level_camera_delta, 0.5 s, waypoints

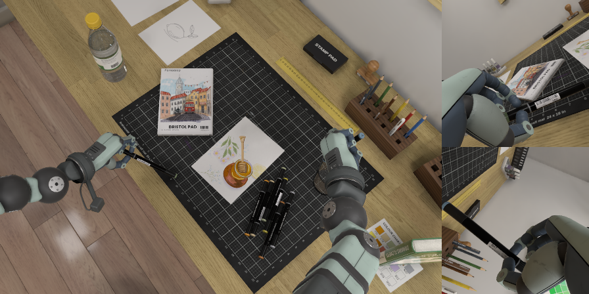R 256 757 324, 67 49 56, -57 -13 81, 2, tips 15 27 90, 16 46 92, 5 38 53, -8 35 47. L -202 889 349, 43 88 23, -44 42 -80, 2, tips 15 -28 91, 16 -47 92, 5 -38 53, -9 -36 47. Camera 945, 0 93 38, 100 0 0

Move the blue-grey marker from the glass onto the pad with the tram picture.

R430510530502526534499t500510495i502490493m500500500r500500500 L498520508499500500498t501492496i501506496m500500501r500500500
